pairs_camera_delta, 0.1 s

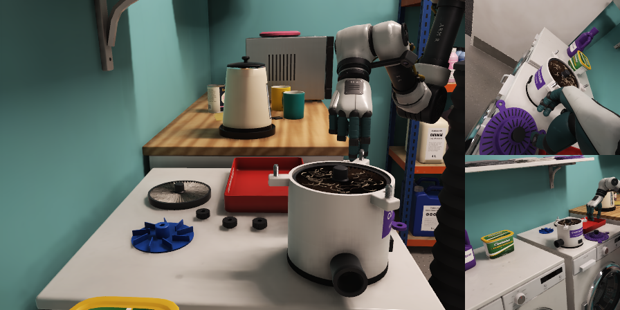R 240 -7 780, 2 96 28, -28 27 -92, 36, tips 15 21 124, 24 73 125, 6 73 125, -10 40 66, -21 39 60. Base. Camera 354, -3 -96 -28

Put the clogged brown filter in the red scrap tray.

position x=-14 y=-34 z=-41 rotation rx=+0.1 ry=+0.0 rz=-0.2 grip=-1 thumb thumb_x=+0 thumb_y=+0 thumb_z=+0 index index_x=+0 index_y=-1 index_z=+0 middle middle_x=+0 middle_y=-1 middle_z=+0 ring ring_x=+0 ring_y=+0 ring_z=+0 little little_x=+0 little_y=+0 little_z=+0 | base forward=+0 left=+0 turn_left=+0.0
